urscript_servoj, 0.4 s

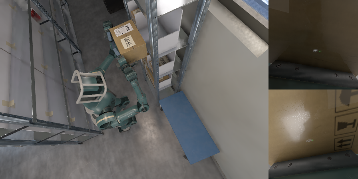R joints 91 0 -26 91 99 -64 89, 338 118 898, -14 99 0, 0 0 -100, 80. L joints 85 36 1 87 131 -93 84, 333 229 897, -10 -99 0, 1 0 100, 80. Torso joints 279. Base. Camera 373 -514 1619, -3 41 -91, 92 -35 -19
servoj([1.5937, 0.0036, -0.4599, 1.5922, 1.7232, -1.1100, 1.5469]) # right
rq_move(68) # right
servoj([1.4819, 0.6232, 0.0201, 1.5184, 2.2948, -1.6253, 1.4691]) # left
rq_move(70) # left
set_torso([0.279])
set_base([0.000, 0.000, 0.0000])

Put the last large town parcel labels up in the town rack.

servoj([1.6123, -0.0809, -0.4222, 1.2376, 1.8232, -1.2082, 1.1995]) # right
servoj([1.5618, 0.5177, -0.0808, 1.2093, 2.2100, -1.7347, 1.2235]) # left
set_base([0.000, 0.000, -0.0001])
